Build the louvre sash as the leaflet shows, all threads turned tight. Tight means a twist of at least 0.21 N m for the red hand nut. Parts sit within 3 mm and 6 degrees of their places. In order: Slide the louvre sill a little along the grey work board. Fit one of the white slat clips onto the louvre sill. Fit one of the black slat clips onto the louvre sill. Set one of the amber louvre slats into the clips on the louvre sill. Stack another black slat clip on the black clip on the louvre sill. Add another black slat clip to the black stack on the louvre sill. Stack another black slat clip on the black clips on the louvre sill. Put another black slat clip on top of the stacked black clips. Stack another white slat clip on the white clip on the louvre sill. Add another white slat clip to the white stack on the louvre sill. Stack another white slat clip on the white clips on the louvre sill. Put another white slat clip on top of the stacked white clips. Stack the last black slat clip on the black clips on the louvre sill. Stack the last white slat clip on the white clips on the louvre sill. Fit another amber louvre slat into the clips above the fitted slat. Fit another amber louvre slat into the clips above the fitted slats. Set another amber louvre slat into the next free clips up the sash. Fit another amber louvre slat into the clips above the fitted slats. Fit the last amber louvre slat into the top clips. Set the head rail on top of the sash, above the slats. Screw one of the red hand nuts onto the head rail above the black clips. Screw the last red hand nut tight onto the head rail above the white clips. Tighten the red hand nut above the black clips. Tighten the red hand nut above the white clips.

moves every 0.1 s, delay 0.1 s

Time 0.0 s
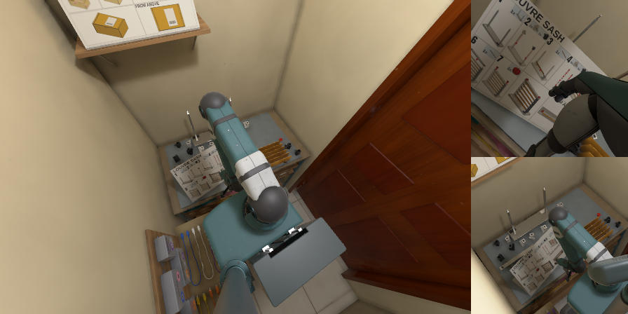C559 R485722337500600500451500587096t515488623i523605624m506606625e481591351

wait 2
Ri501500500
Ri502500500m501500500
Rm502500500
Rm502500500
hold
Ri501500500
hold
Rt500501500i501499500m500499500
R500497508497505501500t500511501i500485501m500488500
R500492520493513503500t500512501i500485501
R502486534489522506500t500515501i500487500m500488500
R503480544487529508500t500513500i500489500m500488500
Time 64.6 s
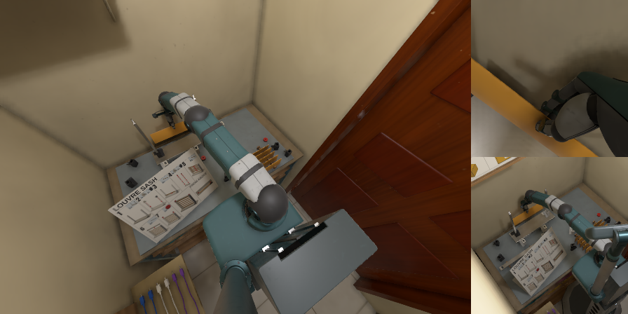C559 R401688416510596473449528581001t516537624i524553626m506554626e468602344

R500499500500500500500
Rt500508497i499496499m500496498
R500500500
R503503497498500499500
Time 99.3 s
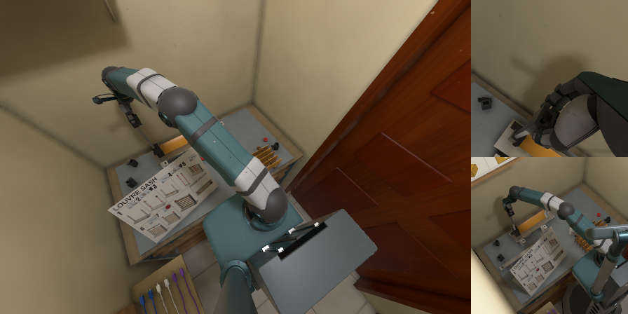C559 R376639383498596473445521580029t515524624i524567625m507568625e465567323

R503527499509502513500i500495499
R503529499508502513500
R502534500505501508500
R500539500
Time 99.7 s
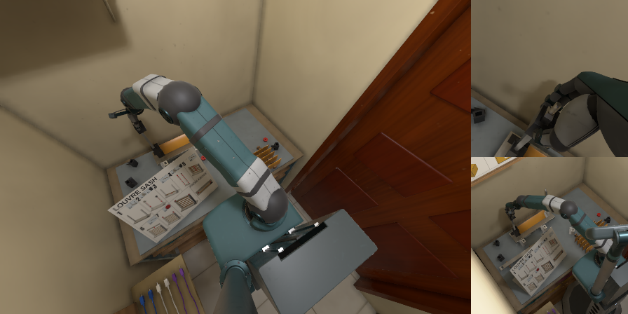C559 R376652383480597485445502583028t515525624i524567625m507567625e468563321

R500545501501500501500
R500547501
R500546501
R500543501
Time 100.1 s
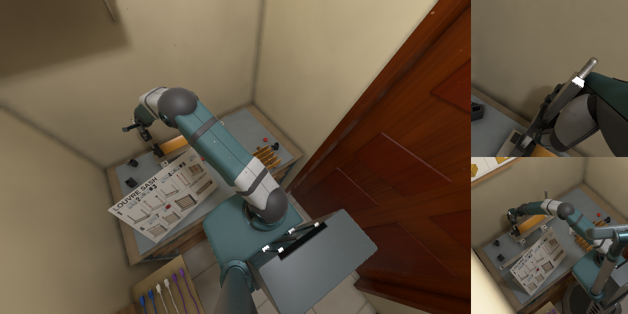C559 R376668383478597486445500583028t515525624i524567625m507567625e464569324

R500534501
R500524501
R500515501
R500511501t500509499i500496500m499496499
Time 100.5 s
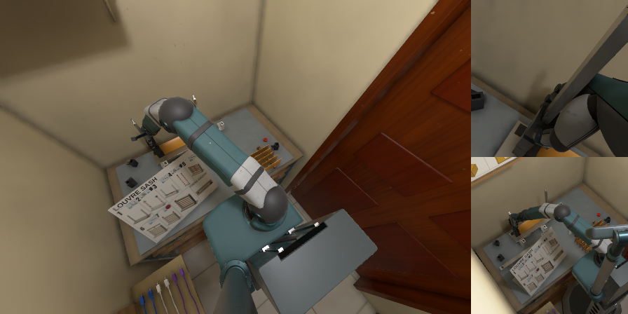C559 R376682383479597485445500583028t515525624i524567625m507567625e461577326

R500508501t500503500i500499500m500499500
R500505501t500499500i500501500m500501500
Rt500497500i500504500m500504500
R501502500t500495500i500505500m500506500
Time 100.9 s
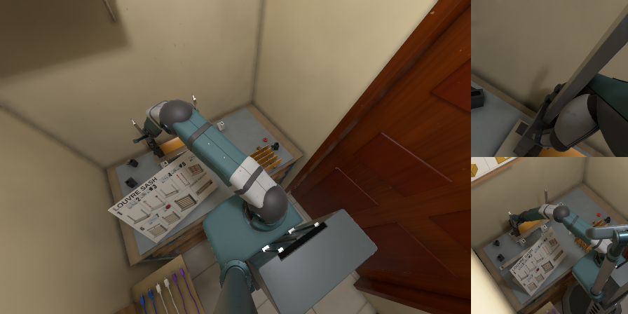C559 R376686383478597486445500583030t515523624i525568625m507568625e460580327

Rt500490500i500511500m500511500
Rt500492500
Rt500496500i499506500
hold
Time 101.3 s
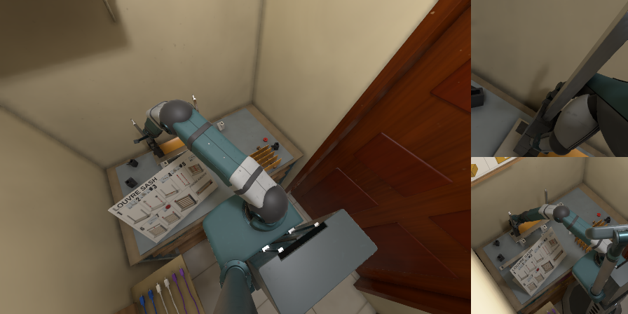C559 R376686383478597486445500583048t515515624i525577625m507578625e460580327

R500497501
R504486502500501500500
R509475504499502500500t500499500i500501500
R519475505497506501500
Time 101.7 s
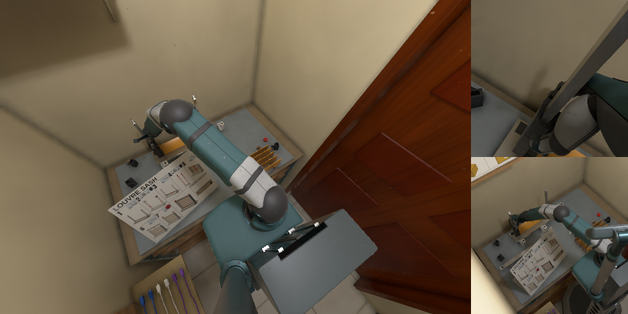C559 R377684383478597486445500584050t515514624i524579625m507580625e461578327

R531485505493511501500
R546496506489518502500
R558504506487523502500
R566508506486526503500
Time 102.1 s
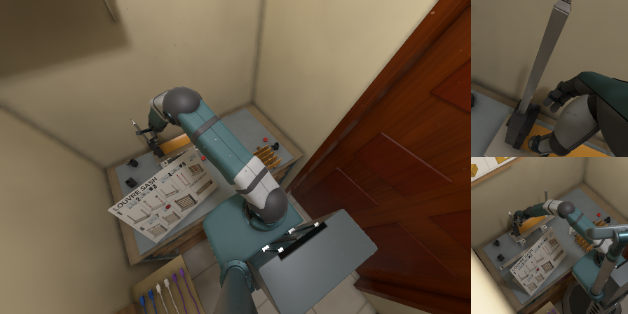C559 R388677385474595481459506591051t515514624i524580625m507580625e467568327

R568508506485528503500
R569509506485530503500
R569509506486531503500
R570509506487531503500
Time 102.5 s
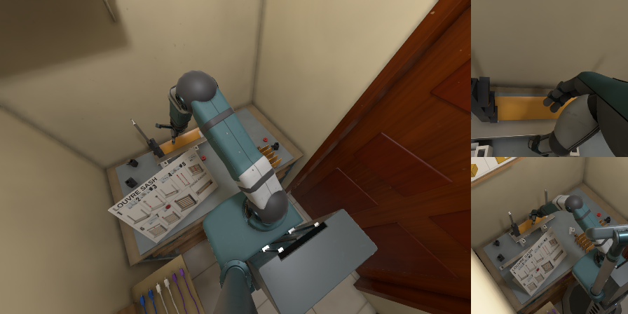C559 R415680387460588475496525597051t515514624i524580625m507580625e478560329

R570509506487532503500
R570509505487533503500
R570508505488533503500
R570508504489534504500
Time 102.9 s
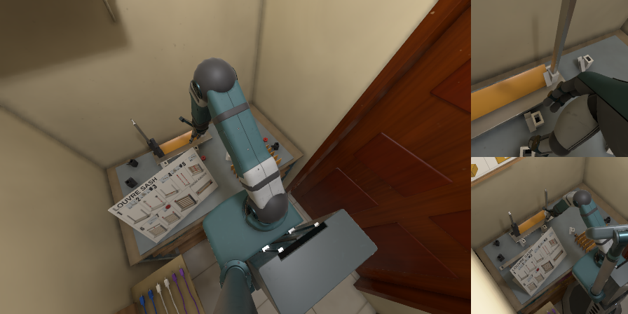C559 R442683389445582481535543583051t515514624i524580625m507580625e489556332

R570509504489535504500
R570509503489536503500
R570509503489536503500
R569508503490537503500
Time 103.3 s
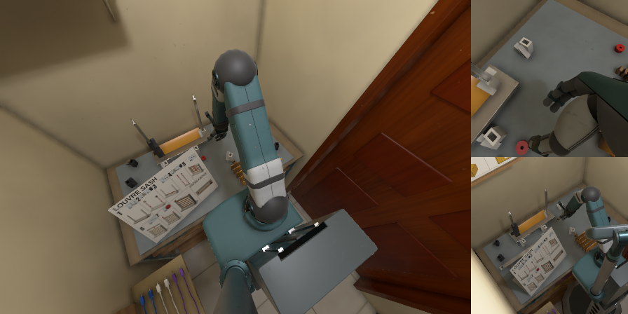C559 R469687390436577499566556549051t515514624i524580625m507580625e500553335

R569508503491537503500
R568508503491537503500
R567509503492537503500
R566509503492538503500
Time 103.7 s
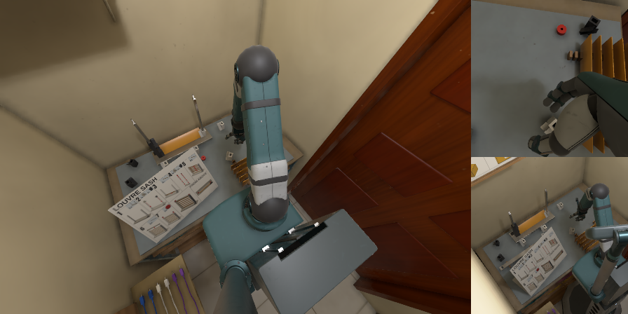C559 R496690392438575522577563502051t515514624i524580625m507580625e512553339

R566508503492538503500
R566508503492538503500
R566508503492538502500
R565508504492537502500
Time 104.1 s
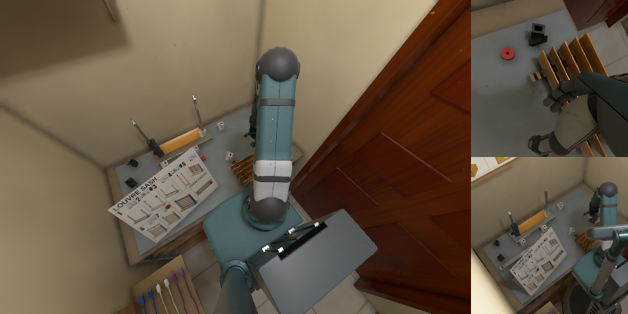C559 R523693394453577544563564456051t515514624i524580625m507580625e525555342

R564508505492537502500
R559508505493535502500
R553507505494531501500
R541505504495524501500
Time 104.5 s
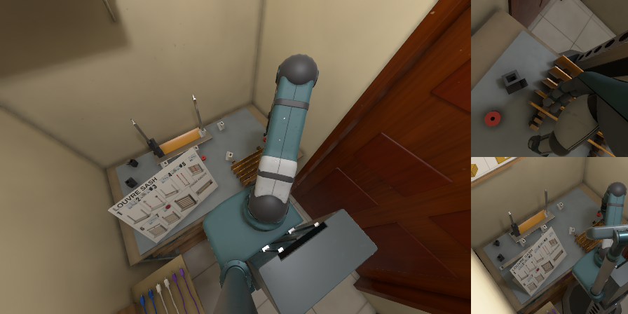C559 R550696396477581554530558424051t515514624i524580625m507580625e538561344

R529504503496517501500
R514502501498509500500
R504500501
hold
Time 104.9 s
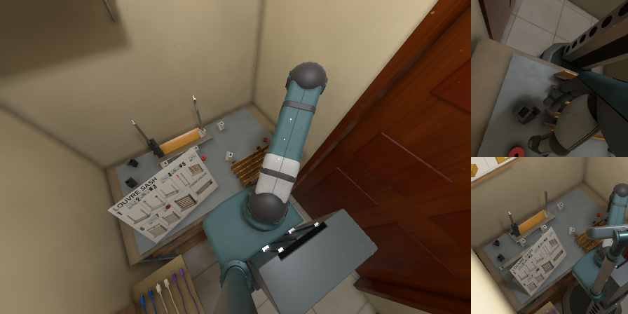C559 R563698397490584553508554416051t515514624i524580625m507580625e545565346

hold
R500500500
hold
hold
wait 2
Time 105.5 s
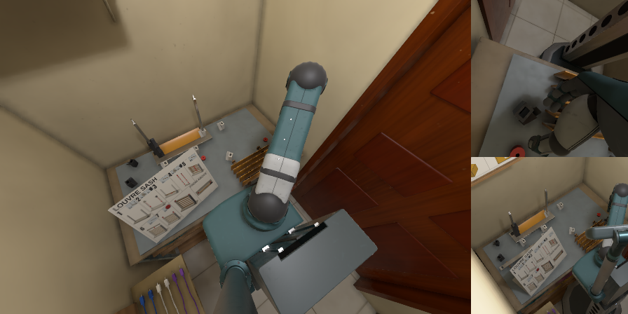C559 R563698397490584553508554416051t515514624i524580625m507580625e546565346

R509510503500501500500
R516520505500503500500
R516525506500503500500
R510524505500502500500
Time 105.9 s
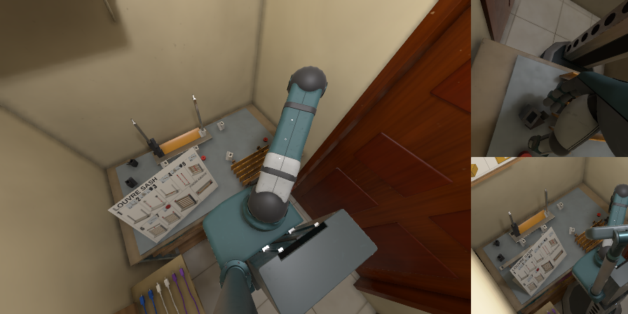C559 R568703398492584553506554416051t515514624i524580625m507580625e548569347

R502523503
R497522501500500500500
R496519501500499500500
R496515501
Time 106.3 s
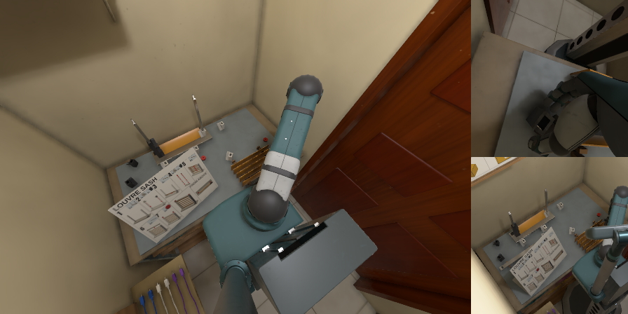C559 R568713400492584553505554416051t515514624i524580625m507580625e550577351

R497510501
R499506500t500506500i500494500m500494500
Rt500512500i500488500m500488500
R500501500t500512500i500488500m500488500
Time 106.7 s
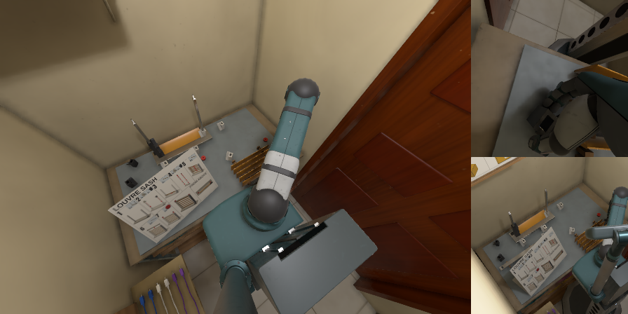C559 R568717400492584553506554416046t515516624i524577626m506577625e550581353

Rt500504500i500499500m500497500
Rt501501499i500501499m500502499
Rt501506498i499499499m500500499
Rt501513497i499492498m500494498
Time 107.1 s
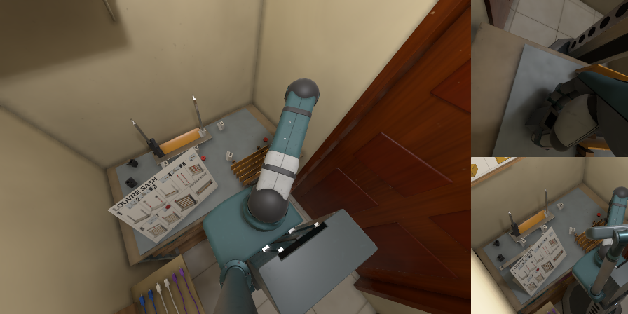C559 R568717400492584553506554416034t515523624i524572625m507571625e550581353

R499498500500499500500
R497486501500497500500t500509498
R492473503501494500500
R482463509502485500500t501509498
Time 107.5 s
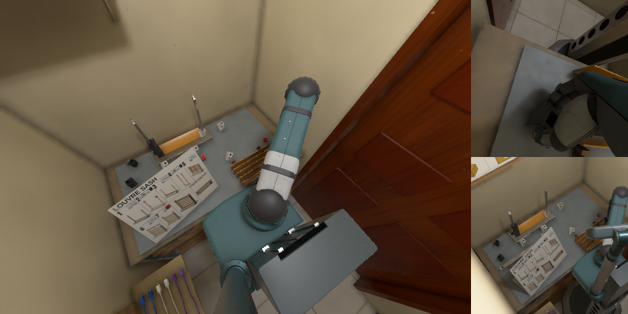C559 R567713400490584553508554416029t515526623i523570625m507570624e549580352

R470459514503476500500
R460456517504469500500m499495499
R454456515505466500500
R448459510505465499500
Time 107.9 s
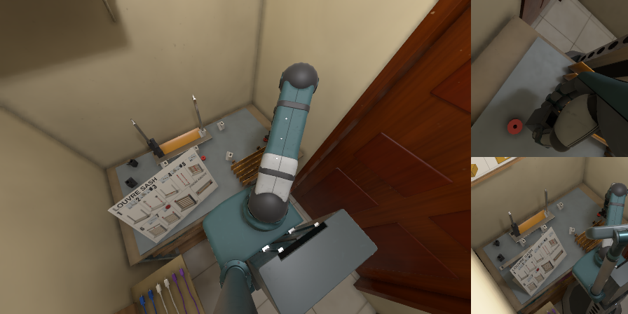C559 R553696406471581550536558427029t515526623i523570625m506569625e542567348

R445463505505464499500
R442467501505464499500
R440469499505464499500
R438471497505464498500
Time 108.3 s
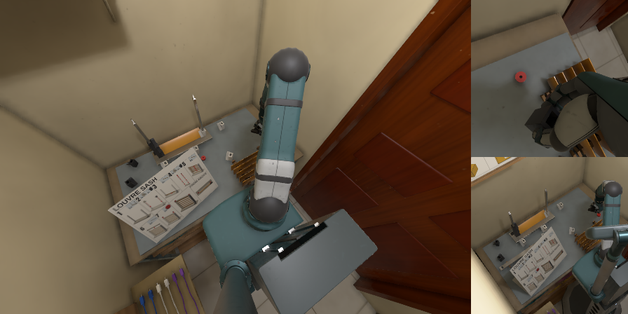C559 R529681407450579536567562459029t515526623i523570625m506569625e529555341

R437472496505464498500
R436473495505465498500
R435474494505465498500
R435475493505465498500
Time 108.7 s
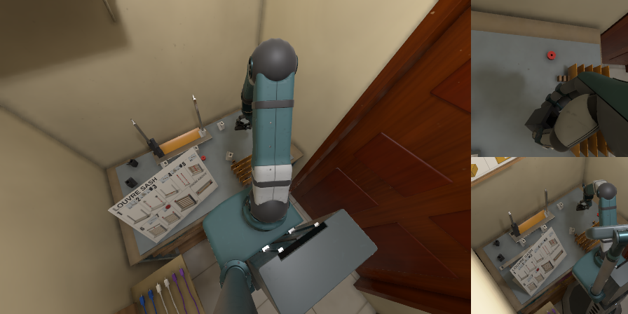C559 R502669404439578512579561502029t515526623i523570625m506569625e518548333

R434475493506465498500
R433474493506465498500
R432475492506465498500
R431475492506466498500
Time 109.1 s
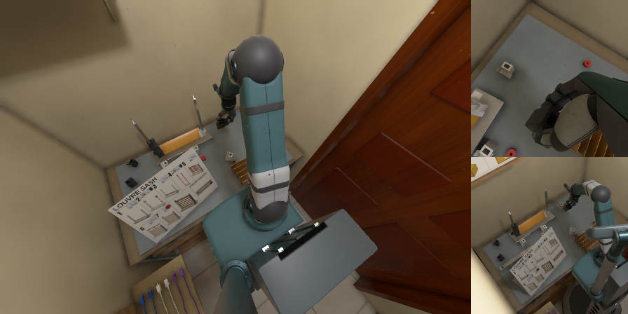C559 R476659400441580488569557545029t515526623i523570625m506569625e509544327

R431475492506466498500
R431474492506466498500
R430475491507467498500
R430475490507468498500
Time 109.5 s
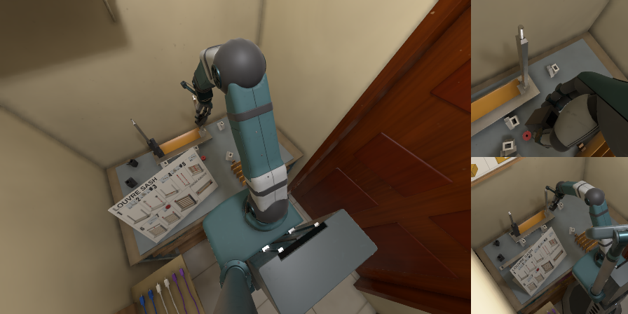C559 R449649396455584469540550577029t515526623i523570625m506569625e500543322

R429475489507468498500
R429475489508468498500
R430476488508469499500
R430475488508470499500
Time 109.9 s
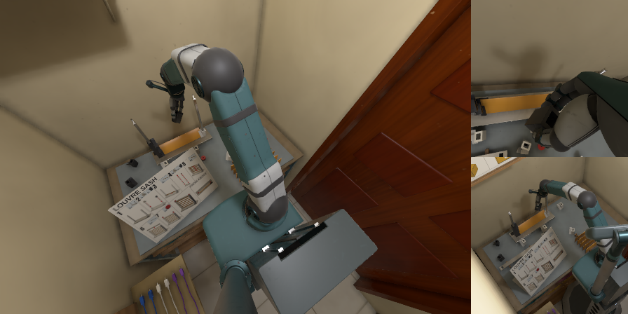C559 R422639391474589462501540592029t515526623i523570625m506569625e491546321

R430475487509470499500
R430476486509471499500
R432476486509472499500
R440479488508476499500
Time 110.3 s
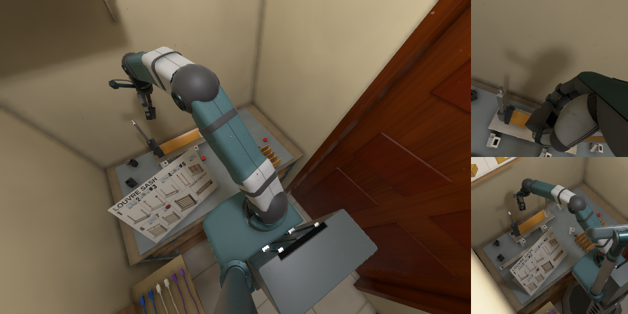C559 R394629386493594466463529588029t515526623i523570625m506569625e478553321

R451485490507481500500
R468496493505488500500t500510498m500494498
R483505495502493500500
R494507498
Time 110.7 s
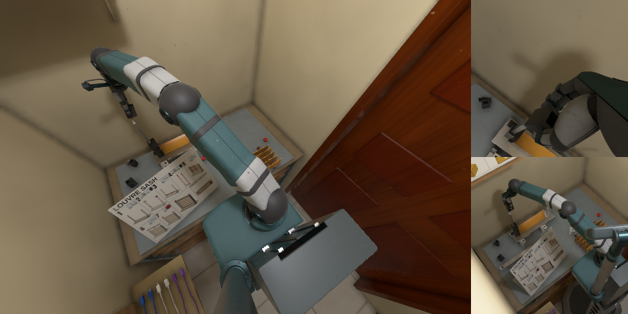C559 R378624383502596473442523579029t515526623i523570625m506569625e467564322

hold
hold
hold
R500505500501500501500
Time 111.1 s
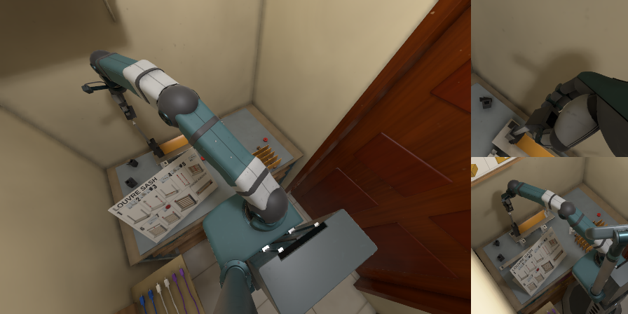C559 R377626383502596474442522578029t515525624i523569625m506569625e466566322

R500510500
R500512500501500501500
R500511500
R500511499
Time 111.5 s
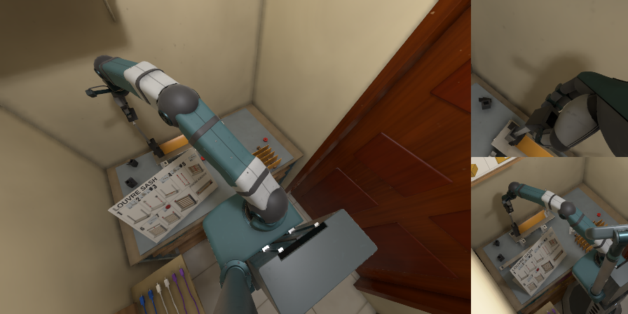C559 R376630383501597475441521578029t515525624i523569625m506569625e466565322

R499512499
R499513499500499500500
R499516499
R499519498
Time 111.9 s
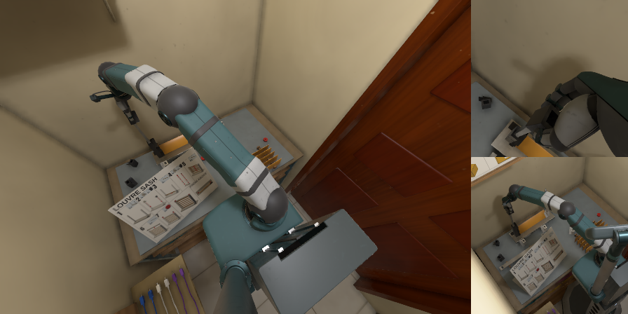C559 R376634383500597475441520578028t515525624i523569624m506569624e466566322

R499524498500501501500
R500525498503503506500
R502525498505505512500
R503525498507506515500
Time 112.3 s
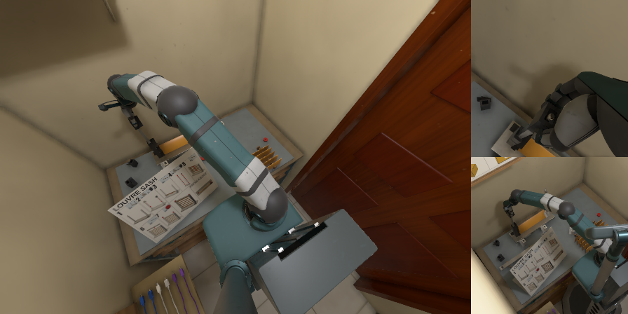C559 R376644382495597477442515580028t515525624i523568624m506568624e466566322

R503528498506506515500
R502532499504504510500
R501536499
R500540499
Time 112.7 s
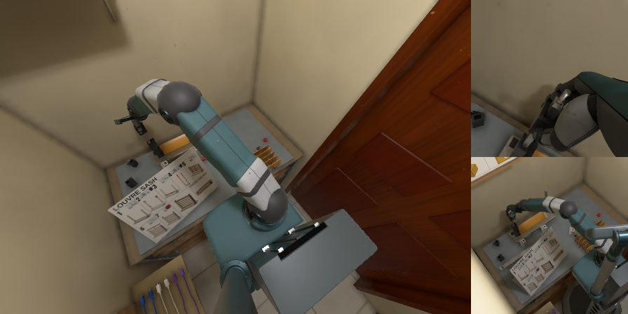C559 R376656382477596485446500584028t515526623i523569625m506569625e468562321

R500540500
R500532500
R500523500
R500515500
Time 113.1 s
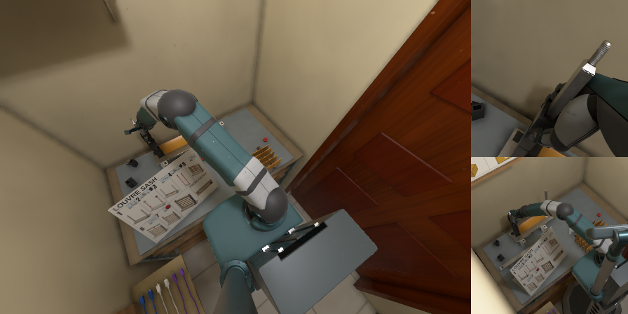C559 R376670382477596485446500584028t514526623i523569625m506569625e464569324

R500512500t501507499i500496500m500496499
R500508500t500502500i500499500m500498500
R500504500t500499500i500501500m500501500
Rt500497500i500503500m500503500
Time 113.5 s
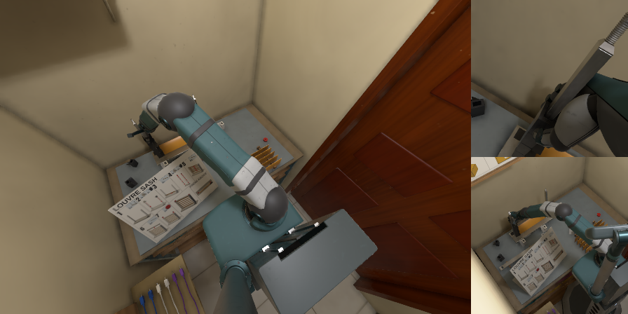C559 R376675382477596485446500584029t514525624i523569625m506569625e463572325

Rt500495500i500505500m500505500
Rt501490500i500509500m500509500
Ri500507500
hold
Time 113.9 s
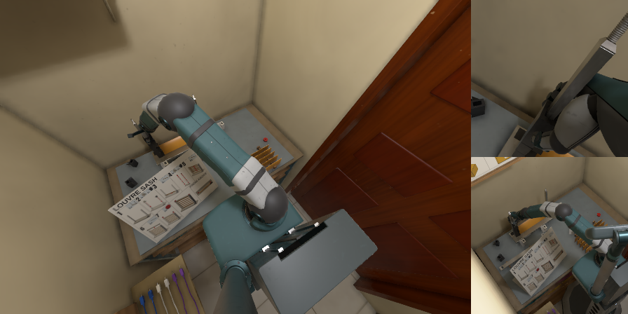C559 R376675382477596485446500584043t515518624i523576625m506576625e463572325

hold
R504487502500501501500i500501500
R509474504500502501500t500499500i500502500m500501500
R519469504500504502500
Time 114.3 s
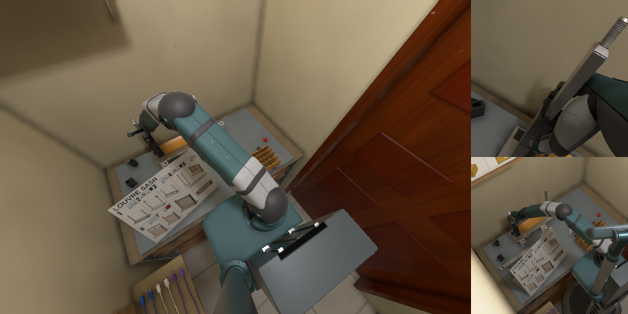C559 R377672382476596485447499585050t515514624i524579625m506579625e464571324

R527474501499506503500
R531485490498507504500
R530496477497505504500
R519510462497502502500
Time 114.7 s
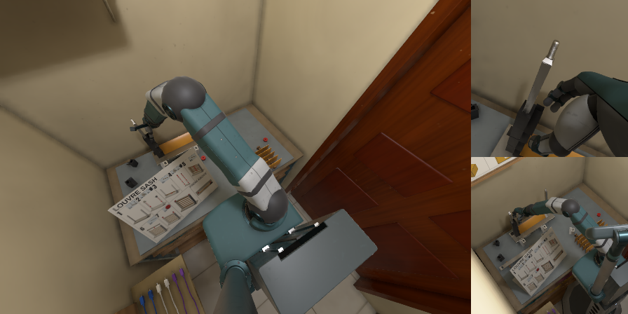C559 R387663380470594486454499589051t515514624i524580625m506580625e471560321

R505520453496498501500
R487529452496494499500
R472533457496492497500
R462535462496491495500
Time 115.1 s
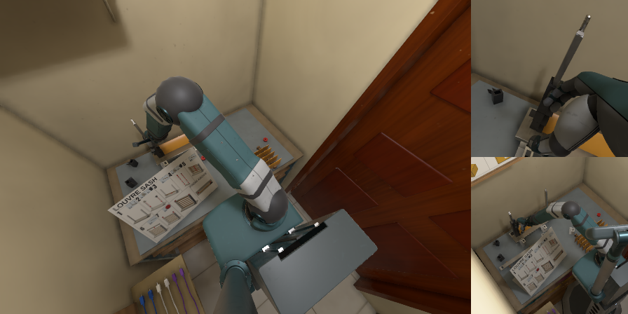C559 R387672362470593480450503587051t515514624i524580625m506580625e470557316

R458535466497491494500
R455535468497491495500
R454535470498491495500
R456535472498491494500
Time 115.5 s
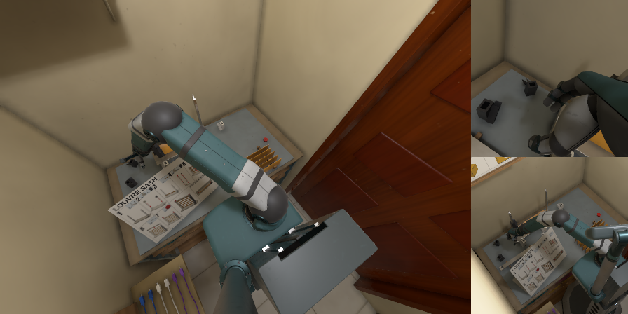C559 R370687348481594473440511579051t515514624i524580625m506580625e457570314

R459532475498492495500
R467525480499494496500
R477517486499496498500
R488508492500498499500
